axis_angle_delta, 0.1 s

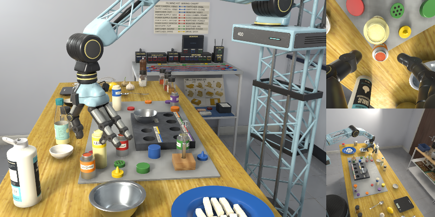R 946 157 1041, -2 1 -100, -54 84 2, 70, tips 0 -49 176, 30 123 159, 0 44 177, -30 123 159. Base. Camera 1219 1116 1455, -46 -83 -31, -88 48 2

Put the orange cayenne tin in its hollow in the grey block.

position: 1.6 1.4 -2.5; rotation: 0.04 -0.42 0.91 1.5; gripper: 6.9; thumb: 0.0 0.2 -0.1; index: 0.0 0.2 -0.2; middle: 0.0 0.1 0.0; ring: 0.0 0.2 -0.2
base: 0.0 0.0 0.0
